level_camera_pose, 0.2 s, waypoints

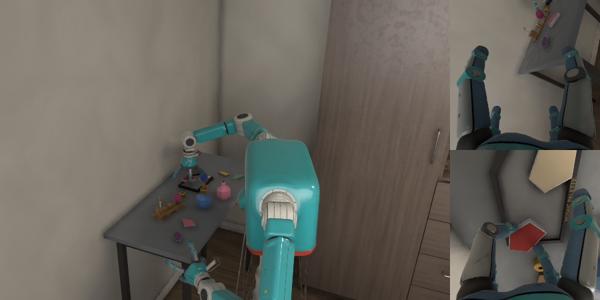R -163 1051 1957, 0 100 -1, 23 -1 -97, 37, tips 0 -24 124, 84 0 117, 0 27 123, -85 0 117. L -123 1024 1263, -50 7 86, 84 28 46, 126, tips 0 73 123, 73 0 123, 0 -73 123, -73 0 123. Base. Camera 1098, 1 41 91, 100 -2 0
R459763739500600499523499403037t500500500i500500500m500500500r500500500 L469756566450507586584528546126t500500500i500500500m500500500r500500500 B500500500

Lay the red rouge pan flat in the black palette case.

R457763739500600499536499407023t500506498m500491497
